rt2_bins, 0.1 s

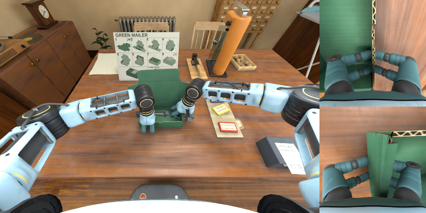R 482 -108 12, 1 17 -99, 1 99 17, 5, tips 19 -13 106, 19 9 105, -19 9 105, -19 -12 106. L 417 51 28, 0 -2 -100, -100 2 0, 0, tips 19 6 108, 19 -7 107, -19 -7 108, -19 7 108. Base. Head 0 52. Camera 130 0 558, 62 0 -79, 0 -100 0

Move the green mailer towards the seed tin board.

0 128 128 128 128 128 128 230 128 126 128 128 130 128 128 130 128 128 126 128 128 128 128 128 128 128 247 128 130 128 128 126 128 128 126 128 128 130 128 128 128 128 128 128
